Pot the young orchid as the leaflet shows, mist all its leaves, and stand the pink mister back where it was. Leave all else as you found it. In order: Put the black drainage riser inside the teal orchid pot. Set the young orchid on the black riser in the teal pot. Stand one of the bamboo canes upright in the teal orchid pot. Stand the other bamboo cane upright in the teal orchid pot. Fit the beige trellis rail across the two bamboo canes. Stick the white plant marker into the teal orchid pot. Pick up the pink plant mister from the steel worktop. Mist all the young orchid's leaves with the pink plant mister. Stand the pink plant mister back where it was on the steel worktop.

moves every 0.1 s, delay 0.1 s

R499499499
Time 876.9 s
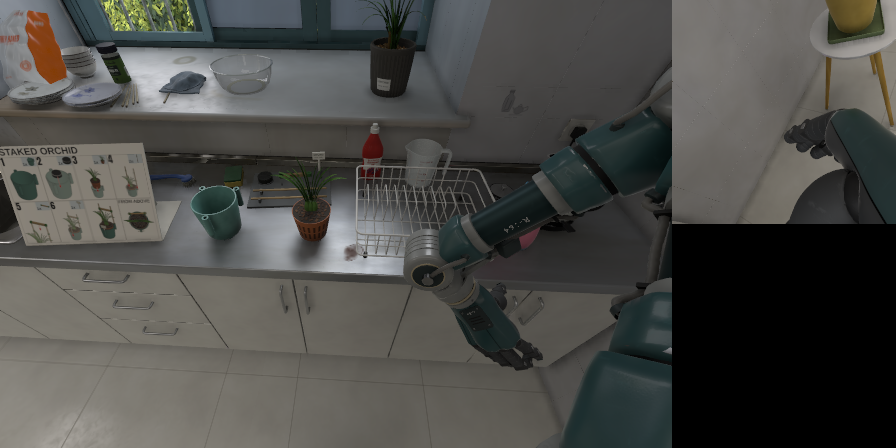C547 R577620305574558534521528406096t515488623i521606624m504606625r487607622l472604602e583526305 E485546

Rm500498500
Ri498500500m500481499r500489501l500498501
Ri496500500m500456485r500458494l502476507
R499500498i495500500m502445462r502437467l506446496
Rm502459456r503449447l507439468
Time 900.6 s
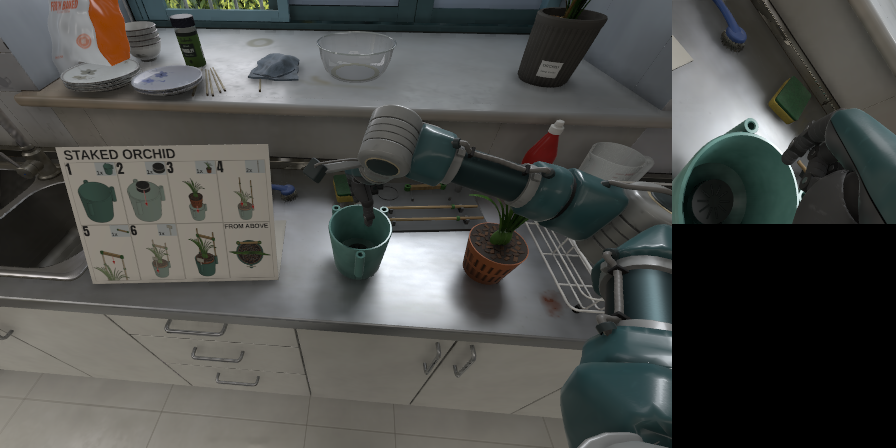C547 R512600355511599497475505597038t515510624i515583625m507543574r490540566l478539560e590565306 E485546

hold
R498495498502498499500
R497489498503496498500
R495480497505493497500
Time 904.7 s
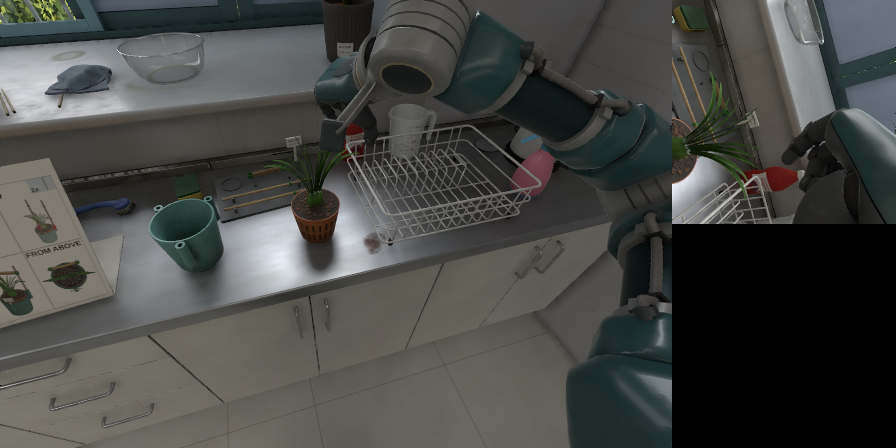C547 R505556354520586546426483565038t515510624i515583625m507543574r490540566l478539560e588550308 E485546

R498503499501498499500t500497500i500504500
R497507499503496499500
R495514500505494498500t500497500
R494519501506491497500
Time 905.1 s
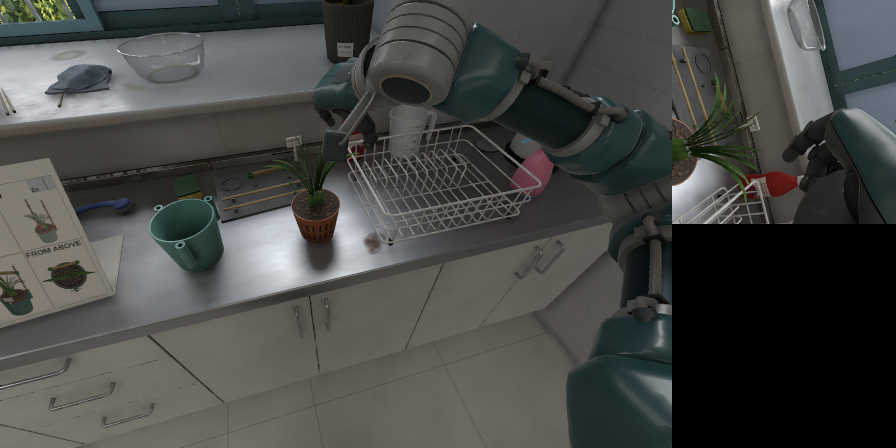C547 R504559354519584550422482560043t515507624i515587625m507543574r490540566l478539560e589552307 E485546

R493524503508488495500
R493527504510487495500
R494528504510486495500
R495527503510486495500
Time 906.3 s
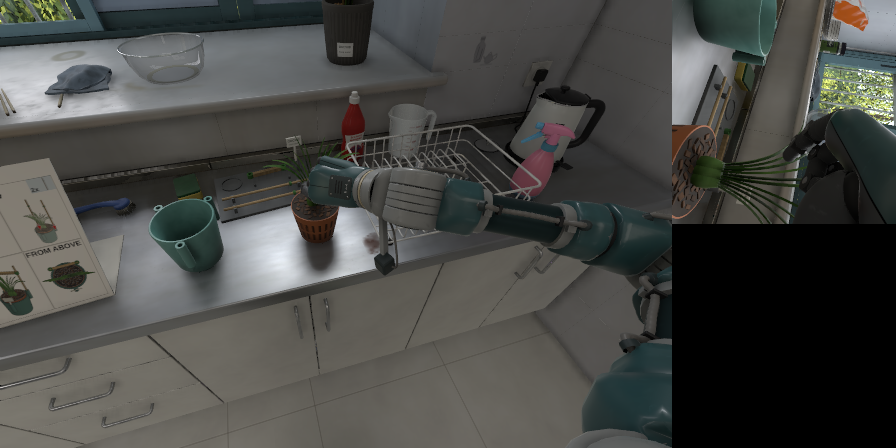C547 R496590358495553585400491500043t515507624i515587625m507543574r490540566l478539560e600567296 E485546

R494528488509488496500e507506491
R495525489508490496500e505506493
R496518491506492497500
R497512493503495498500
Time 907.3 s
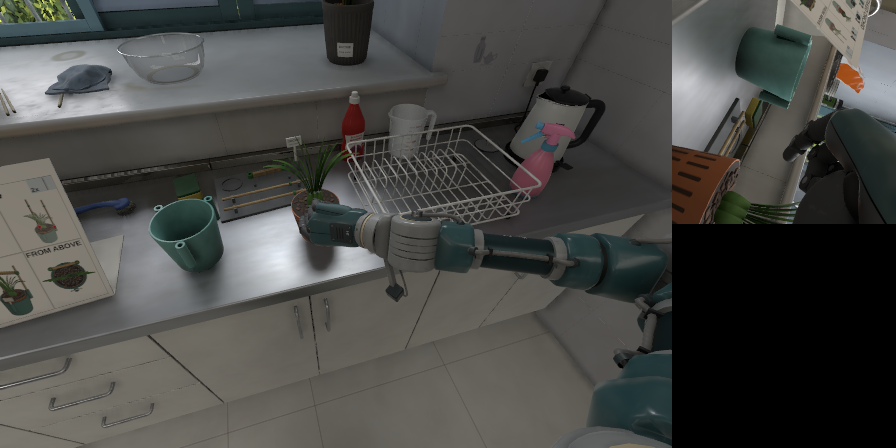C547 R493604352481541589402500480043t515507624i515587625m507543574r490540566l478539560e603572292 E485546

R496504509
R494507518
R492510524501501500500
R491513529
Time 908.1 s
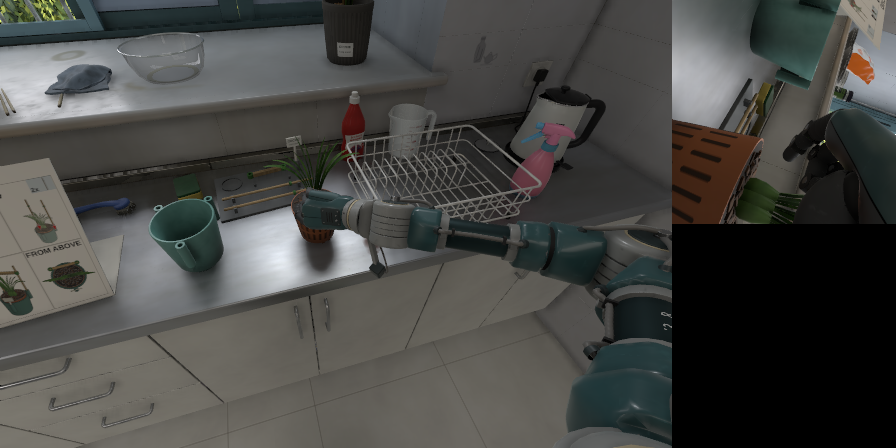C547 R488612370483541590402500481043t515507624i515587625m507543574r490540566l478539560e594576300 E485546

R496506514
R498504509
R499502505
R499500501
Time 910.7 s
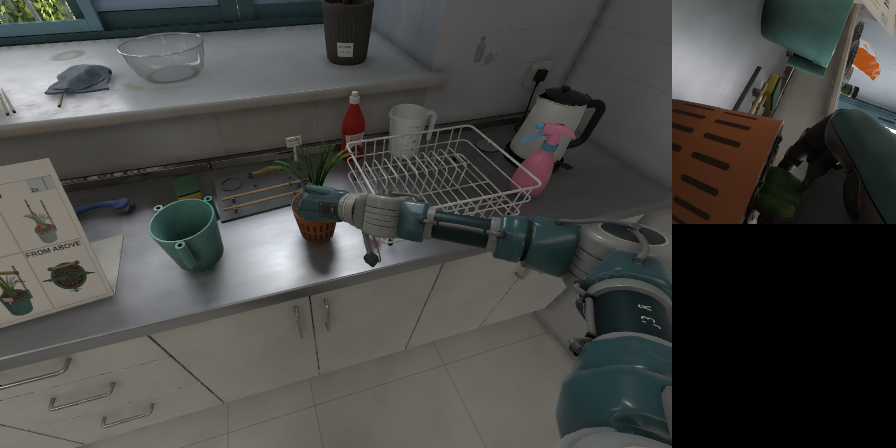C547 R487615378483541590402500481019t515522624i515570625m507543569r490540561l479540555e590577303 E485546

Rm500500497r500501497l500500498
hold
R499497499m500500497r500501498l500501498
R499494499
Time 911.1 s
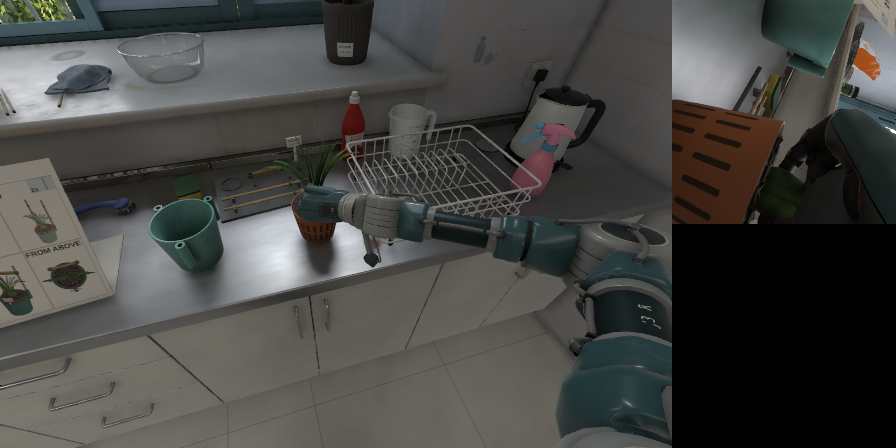C547 R487615378483541590402500481019t515522624i515570625m507543566r490540558l479540553e590577303 E485546

R498488498
R497484498m500501498r500501499l500501499
R491478497
R483474495500499500500
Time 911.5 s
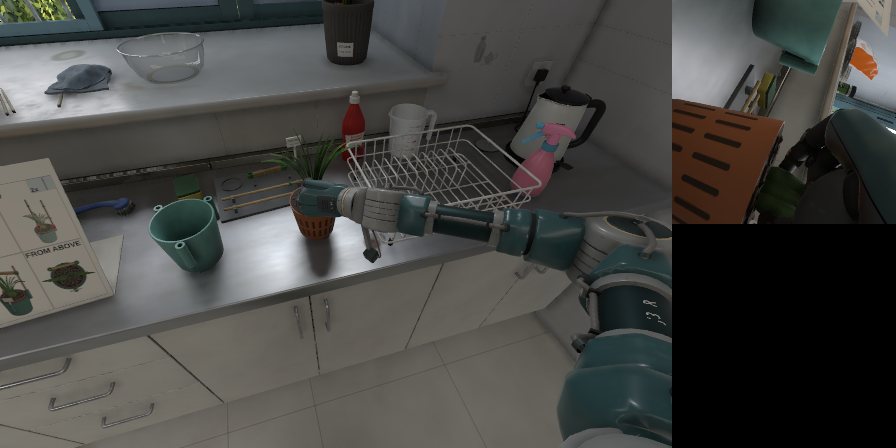C547 R486610378483541590402500481020t515522624i515570625m507544563r490541557l478541552e590575304 E485546

R473470493500498500500m500501500r500501499l500501499
R467469492500498499500
R461468491e474483520
R458468490500499499500
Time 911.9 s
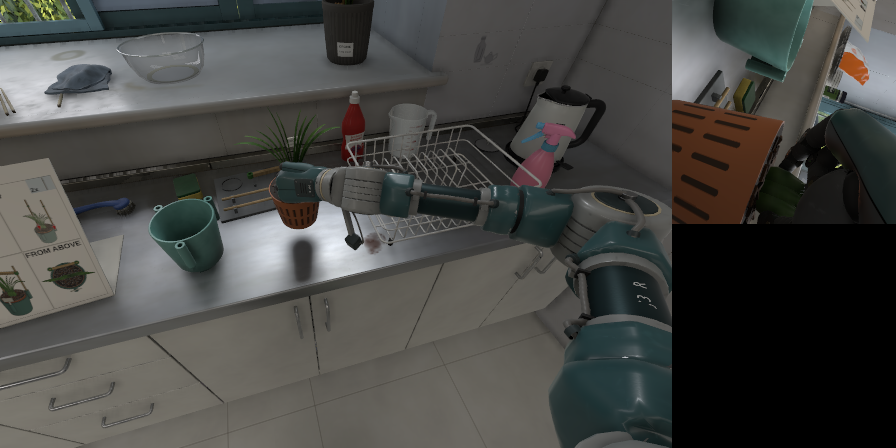C547 R474598375481541589402501479020t515522624i515570625m507545563r490542556l478542551e584569309 E485546

R457468488500498500500
R458468487
R457470486501499500500
R455473485
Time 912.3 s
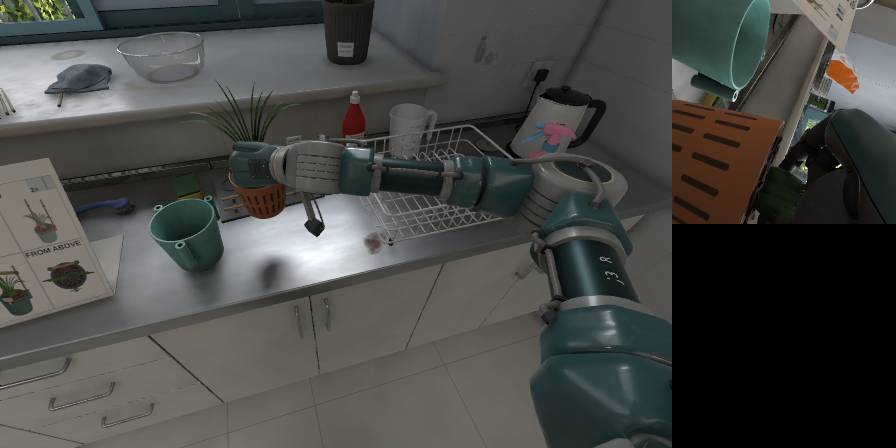C547 R457585371479541589403501477020t515522624i515570625m507545563r490542556l478542551e571562317 E485546

R453479483500499500500
R452484483e456490511
R451489483
R451493483
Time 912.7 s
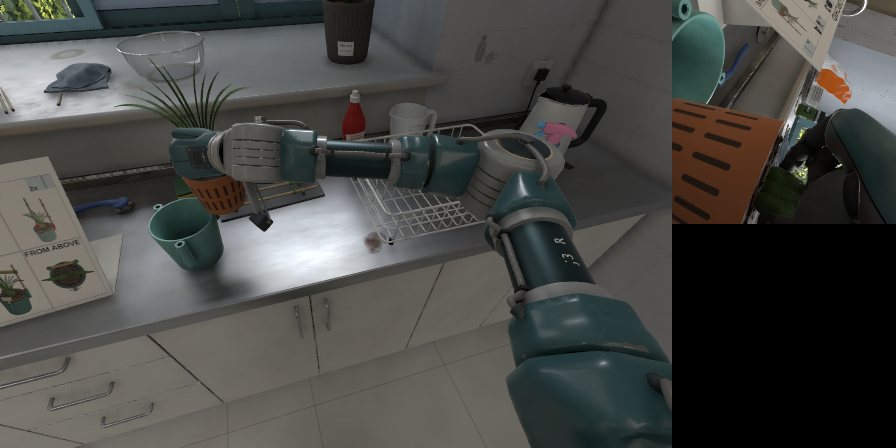C547 R434575364479541589403501476020t515522624i515570625m507545563r490542556l478542551e549556324 E485546

R455497485501500501500
R462501487
R473502491
R482501494
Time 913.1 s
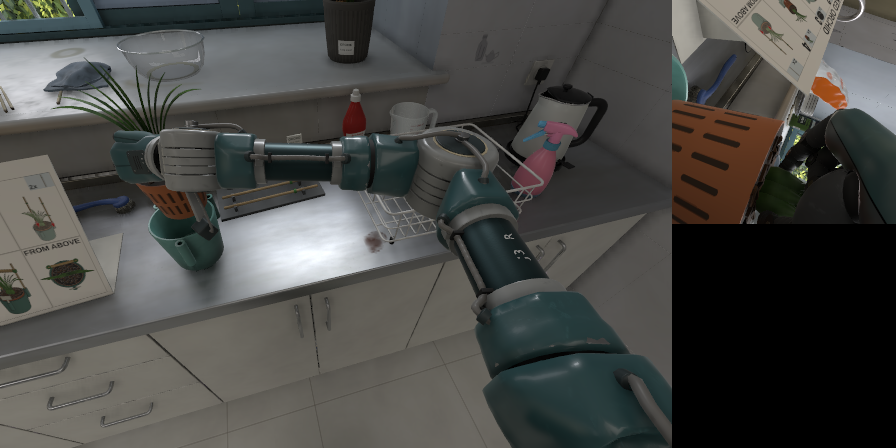C547 R419575360479541589403501476020t515522624i515570625m507545563r490542556l478542551e536557324 E485546

R491500496
hold
hold
R501503499
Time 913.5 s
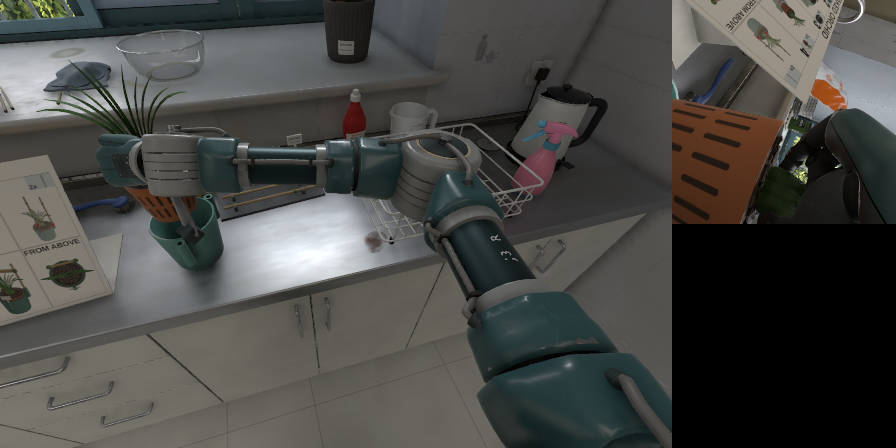C547 R415575359478540589403501476020t515522624i515570625m507545563r490542556l478542551e531558324 E485546

R501508498499500500500
R502517498
R502523498499500499500
R501529498
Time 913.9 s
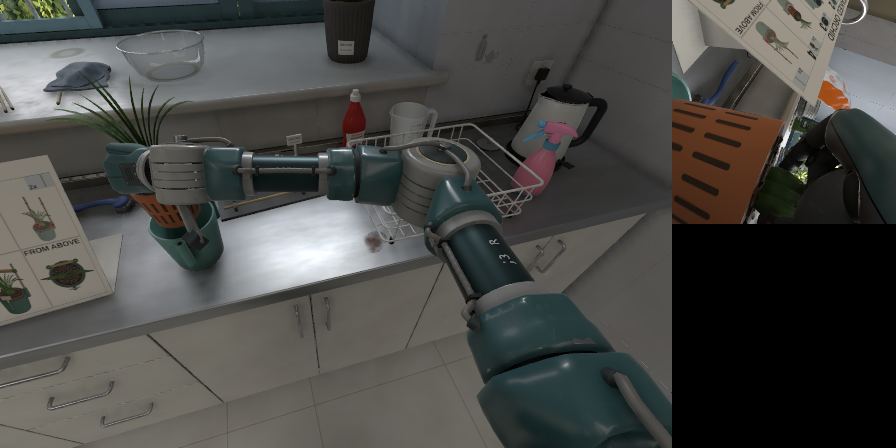C547 R416581359479542588403500476020t515522624i515570625m507545563r490542556l478542551e531561324 E485546

R500530498e500518497
R499532498e500519496
R499531499
R500529499
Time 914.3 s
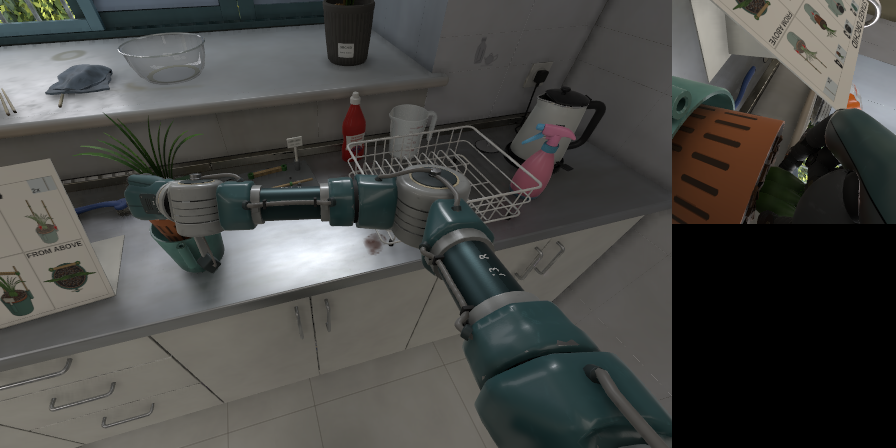C547 R416596358479542588403501476020t515522624i515570625m507545563r490542556l478542551e532570323 E485546

R500522499
R500515498
R499510498
R499506499
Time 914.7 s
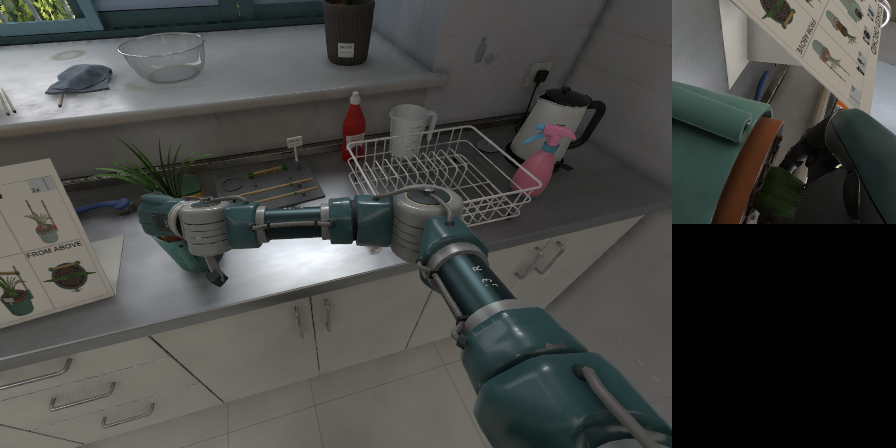C547 R417605358479542588403501476020t515522624i515570625m507545563r490542556l478542551e532578321 E485546

R499504499
R500501498
hold
hold
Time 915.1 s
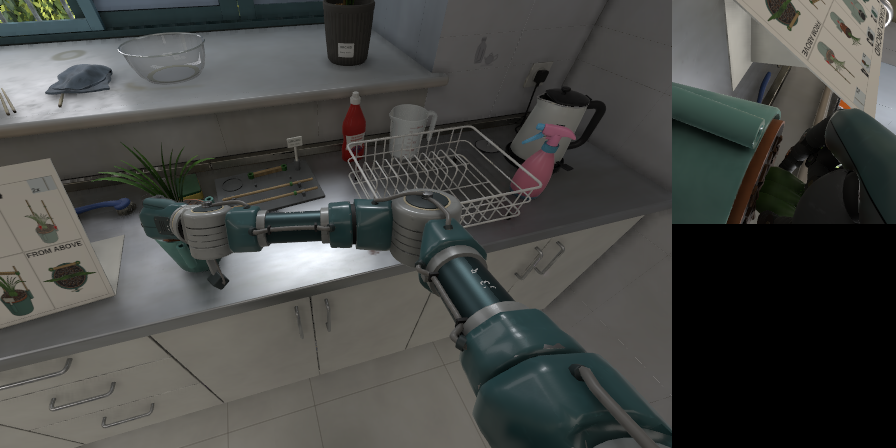C547 R416607358479542588403501476020t515522624i515570625m507545563r490542556l478542551e532579321 E485546

hold
Rt500514497i502486497
Rt501500500i500499500
Rt500499500i500501500
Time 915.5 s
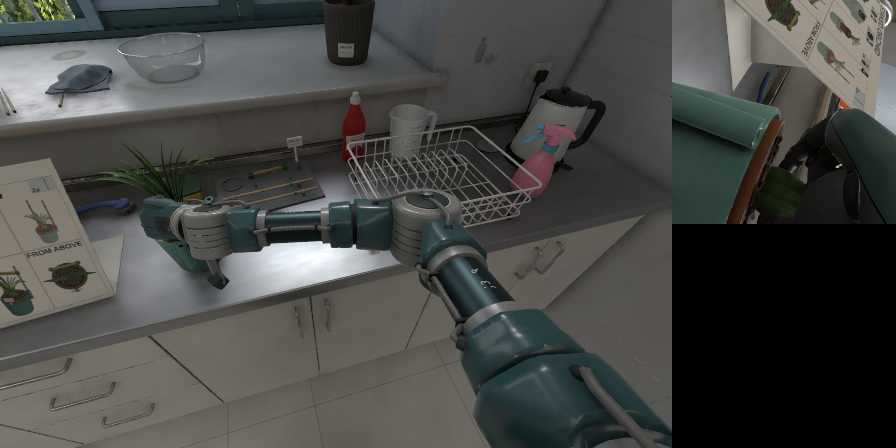C547 R417607358479542588403501476022t515521624i515571625m507545563r490542556l478542551e532579321 E485546

Rt500499500i500501500
R499500499t499499500i500502500
Rt499498500i500502500
Rt499492500i500508500m500499504r500500503l500498503
Ri500507500m500499506r500499504
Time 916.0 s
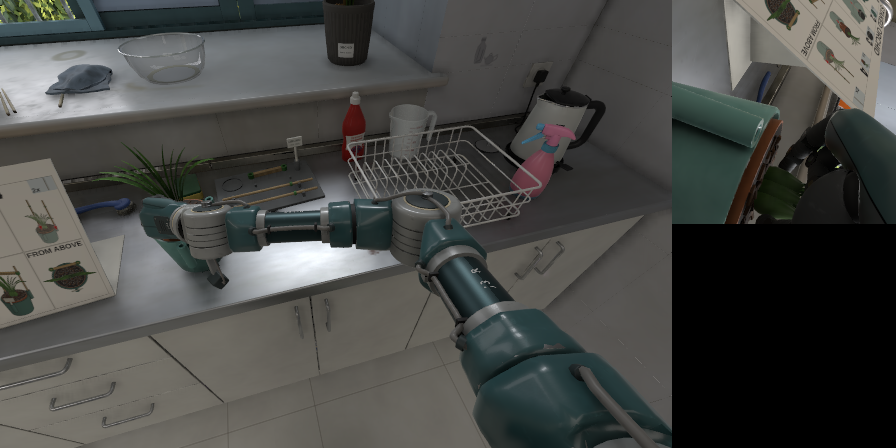C547 R416607359479542588403501476025t515519624i515573625m507545563r490542556l478542551e532579321 E485546

Rt500496500m500500506r500497505l501498506
Rm500500506r500499506l501500504
Rm500499505l501500502
Rm500499504r500501503l500500502
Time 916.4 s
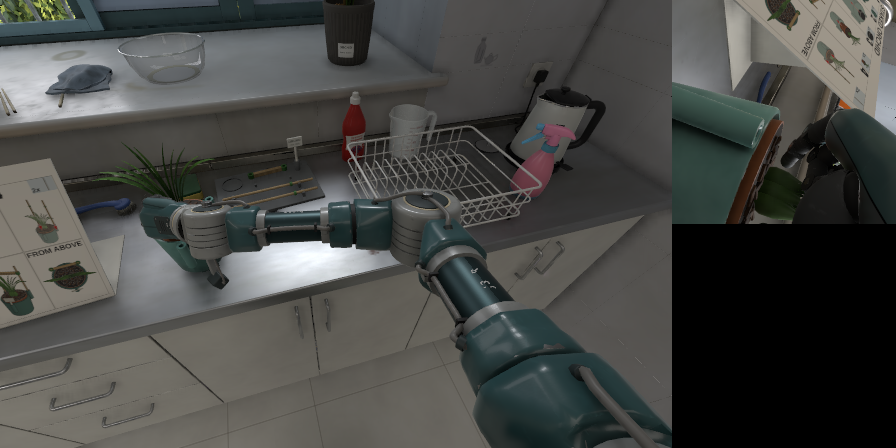C547 R416607359479542588403501476034t515513624i515580625m507544570r490540562l478540556e531579321 E485546

Rr500500502
Rl500500502
hold
R500498497t500506500i500494500r500500501l501499502
R501497494t500511500i500489500
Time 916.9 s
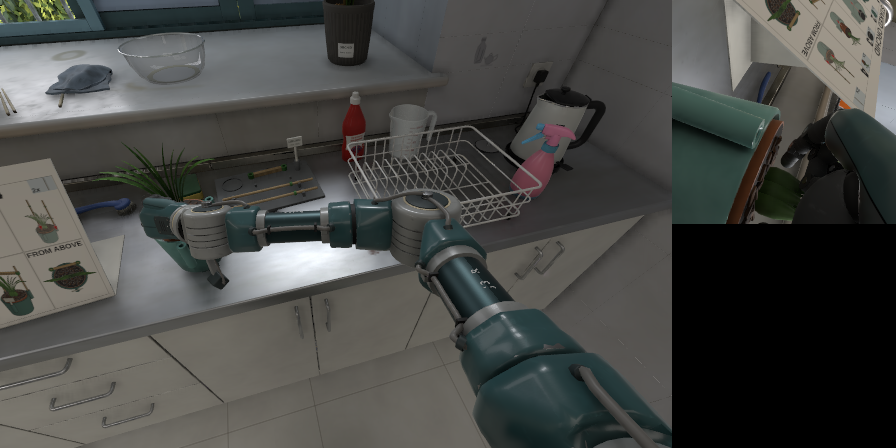C547 R416607359479542588403501476033t515513624i515580625m507543574r490540566l478540559e531579321 E485546

R502494489t500512500i500488500
R503491483t500511500i500490500
R505487479t500504499i501494499r500500499l500500499
R508486476499500500500t501517495i502482495m500500497r500500497l500500498
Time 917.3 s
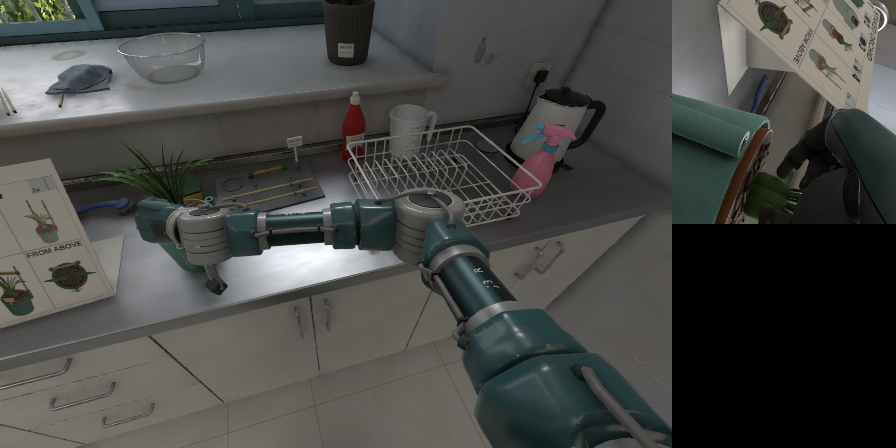C547 R418603352479542588403501476012t515527624i515566625m507543574r490540566l479539560e533578321 E485546

R512488479497501502500t502526491i504473490l500500497e510496502
R517493485495503503500t500497501i499504501m499500501r500500501l500500501
R523499496493504505500t500499501i500503501m499500501r500500501l500501500
R529504507490505507500t499489504i498513504m500500502r500500502l500500502
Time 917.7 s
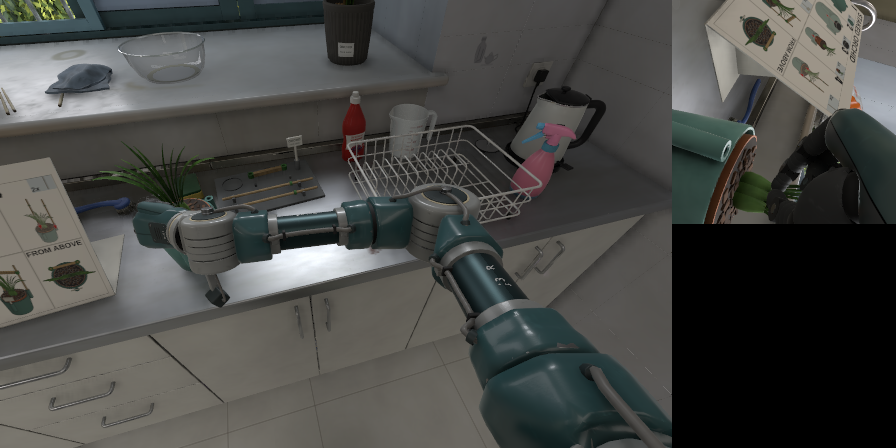C547 R425600346479547586402495480001t516535623i516558623m506543573r491540565l479539559e540578321 E485546

R532507516488507508500m500500501
R532509522486507509500
R530510525486507509500
R528511528486507509500
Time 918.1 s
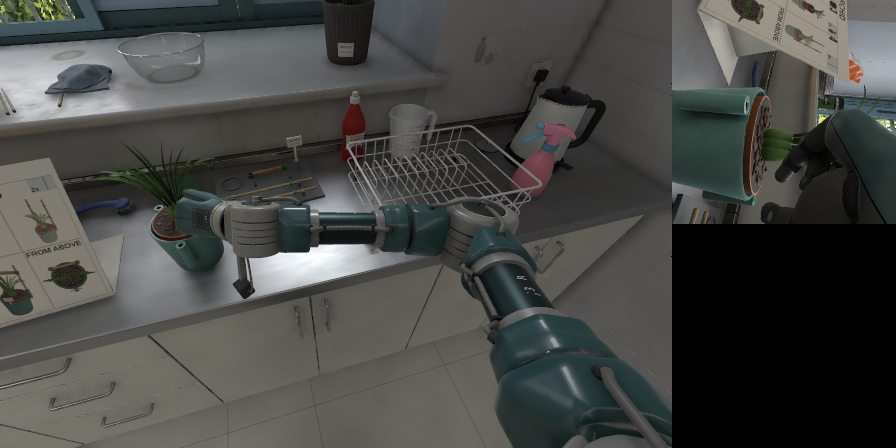C547 R439604355481561577403479492010t515529625i515564625m506544574r491540566l479539560e554583318 E485546

R525510529486508509500e523501494
R524509529486508509500
R521508529486508509500
R519508529486507510500
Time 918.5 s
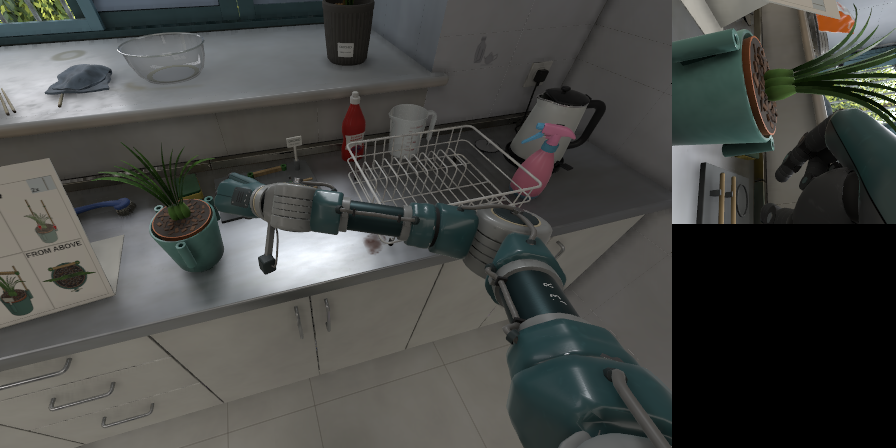C547 R449608366480572567406467507010t515529625i515564625m506544574r491540566l479539560e561583316 E485546

R518506529487507510500
R517506528487508509500
R515505526486508509500
R513505525486508509500
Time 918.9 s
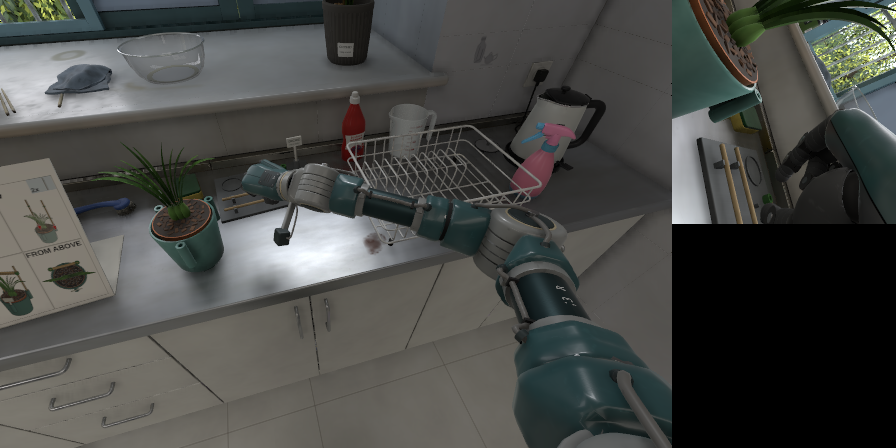C547 R456612378476581553413457525010t515529625i515564625m506544574r491540566l479539560e565583315 E485546

R512504523487508509500
R510503521487507509500
R510502520486507509500
R509502519486508509500
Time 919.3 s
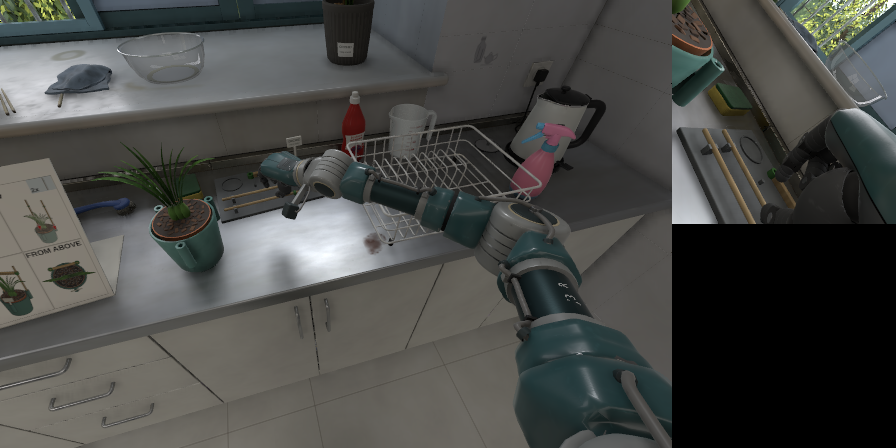C547 R462614389468587537424453546010t515529625i515564625m506544574r491540566l479539560e565580316 E485546

R508502517486508509500e496494503
R508502515486508509500e495496503
R508501515487508509500e495498502
R507502514487508509500
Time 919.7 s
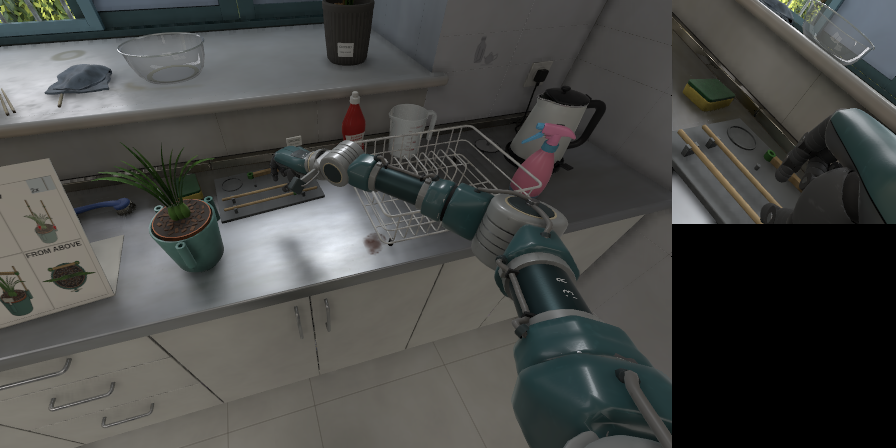C547 R465615395460589524436454562010t515529625i515564625m506544574r491540566l479539560e564579317 E485546

R507501514486508509500
R507502513486507509500
R506502514486507509500
R507504515486508508500
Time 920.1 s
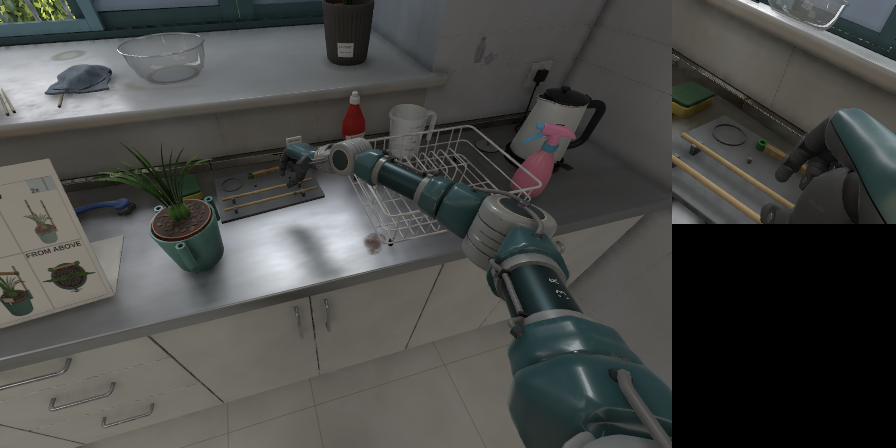C547 R468616401450586511449461577010t515529625i515564625m506544574r491540566l479539560e561580317 E485546

R506504515487507507500
R506503513489506507500
R504502510492505506500
R503502506494504504500
